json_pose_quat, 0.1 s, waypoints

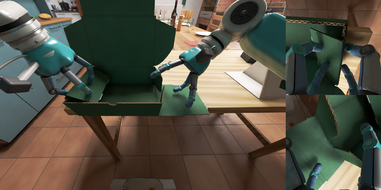R 414 -84 822, -12 64 -76, 97 24 5, 126, tips 0 -97 106, 72 0 124, 0 92 111, -45 0 120. L 382 176 842, 22 -18 -96, -69 66 -29, 44, tips 0 35 123, 36 0 120, 0 -22 120, -33 0 123. Base. Head 0 43. Camera 160 0 1012, 73 0 -68, 0 -100 0
{"right": {"position": [0.414, -0.084, 0.822], "rotation": [0.257, -0.570, -0.745, -0.233], "gripper": 0.126, "thumb": [0.000, -0.097, 0.106], "index": [0.072, 0.000, 0.124], "middle": [0.000, 0.092, 0.111], "ring": [-0.045, 0.000, 0.120]}, "left": {"position": [0.382, 0.176, 0.842], "rotation": [0.067, -0.391, 0.909, -0.130], "gripper": 0.044, "thumb": [0.000, 0.035, 0.123], "index": [0.036, 0.000, 0.120], "middle": [0.000, -0.022, 0.120], "ring": [-0.033, 0.000, 0.123]}, "base": [0.000, 0.000, 0.000], "head": [0.001, 0.750]}

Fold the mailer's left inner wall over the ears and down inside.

{"right": {"position": [0.424, -0.084, 0.824], "rotation": [0.283, -0.529, -0.774, -0.202], "thumb": [0.000, -0.098, 0.105], "middle": [0.000, 0.092, 0.112], "ring": [-0.046, 0.000, 0.121]}, "left": {"position": [0.380, 0.176, 0.837], "rotation": [0.067, -0.389, 0.910, -0.127], "gripper": 0.043, "thumb": [0.000, 0.034, 0.123], "index": [0.038, 0.000, 0.122], "ring": [-0.032, 0.000, 0.123]}, "head": [0.000, 0.749]}
